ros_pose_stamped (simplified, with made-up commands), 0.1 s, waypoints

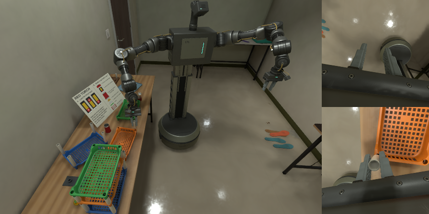R 561 -537 110, 34 0 -94, 0 -100 0, 18. L 578 412 336, 0 1 -100, -13 -99 -1, 36. Base. Camera 1365 -482 943, -75 13 -65, 16 99 1
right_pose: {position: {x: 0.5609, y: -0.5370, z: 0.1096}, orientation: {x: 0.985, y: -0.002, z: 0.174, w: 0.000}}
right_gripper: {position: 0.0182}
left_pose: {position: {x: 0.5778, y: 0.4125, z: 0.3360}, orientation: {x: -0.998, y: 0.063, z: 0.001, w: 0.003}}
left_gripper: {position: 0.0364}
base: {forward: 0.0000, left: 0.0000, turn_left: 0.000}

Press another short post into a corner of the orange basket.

right_pose: {position: {x: 0.5612, y: -0.5371, z: 0.0888}, orientation: {x: 0.984, y: -0.004, z: 0.176, w: 0.000}}
right_gripper: {position: 0.0002}
left_pose: {position: {x: 0.5776, y: 0.4123, z: 0.3361}, orientation: {x: -0.998, y: 0.064, z: -0.002, w: 0.000}}
